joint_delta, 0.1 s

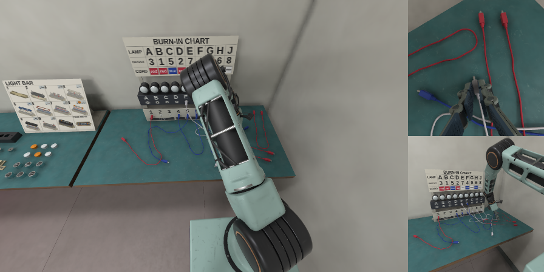R joints -23 59 -36 91 9 45 101, 537 -128 29, -13 -40 -91, -95 31 0, 12. Torso joints 356. Camera -3 130 708, 64 -4 -77, -6 -100 0

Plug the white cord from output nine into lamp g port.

R500500500500500500500497
